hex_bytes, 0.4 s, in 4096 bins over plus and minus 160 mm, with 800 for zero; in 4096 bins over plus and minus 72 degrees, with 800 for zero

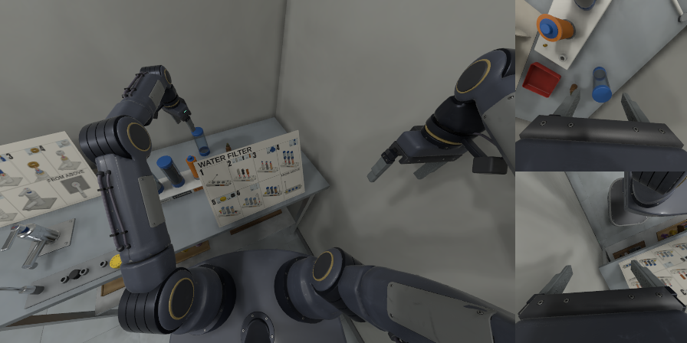R 336 338 239, 0 100 0, -100 0 -7, 110. L -317 483 611, 3 98 20, -84 -8 53, 77. Base. Camera 720, 0 80 59, 100 0 0

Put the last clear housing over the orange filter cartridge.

800800800800800800000605855A5F7EE7A25E4459800800800
